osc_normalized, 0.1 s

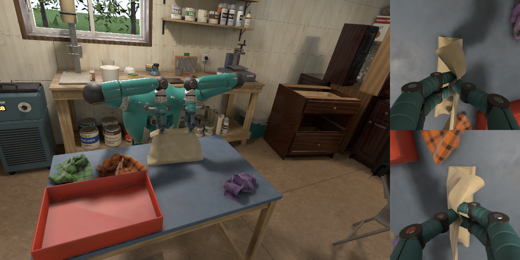R 403 -67 166, 28 -3 -96, -96 6 -28, 0, tips 0 -4 142, 12 8 145, -12 7 145. L 419 87 167, 28 -2 -96, 96 -8 28, 0, tips 0 3 142, 12 -6 145, -12 -6 145. Base. Camera 1330 -353 689, -79 40 -46, 40 91 11

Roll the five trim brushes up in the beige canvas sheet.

[-0.044, 0.002, -0.030, 0.002, 0.010, 0.000, 1.00, 0.000, 0.000, 0.000, 0.000, 0.000, 0.000, 0.000, 0.000, 0.000, -0.043, 0.005, -0.032, -0.002, 0.030, 0.000, 1.00, 0.000, 0.000, 0.000, 0.000, 0.000, 0.000, 0.000, 0.000, 0.000, 0.000, 0.000, 0.000]
